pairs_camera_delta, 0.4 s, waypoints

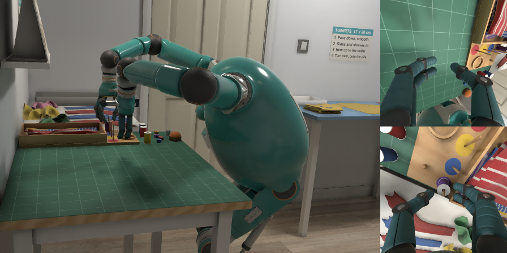R -330 -36 1631, -6 97 22, -65 13 -75, 37, tips 0 -27 146, 12 26 147, -12 26 147. L -226 15 1342, -19 80 57, -27 -60 75, 26, tips 0 22 145, 12 -21 146, -12 -21 146. Base. Camera 412, 6 -97 -22

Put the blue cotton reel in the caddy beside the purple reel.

R: position x=+7 y=-30 z=-6 grip=+1 thumb thumb_x=+0 thumb_y=-1 thumb_z=+0 index index_x=+0 index_y=+0 index_z=+0 middle middle_x=+0 middle_y=+0 middle_z=+0 | L: position x=+0 y=+0 z=+0 grip=+1 thumb thumb_x=+0 thumb_y=+0 thumb_z=+0 index index_x=+0 index_y=+0 index_z=+0 middle middle_x=+0 middle_y=+1 middle_z=+0 | base forward=+0 left=+0 turn_left=+0.0
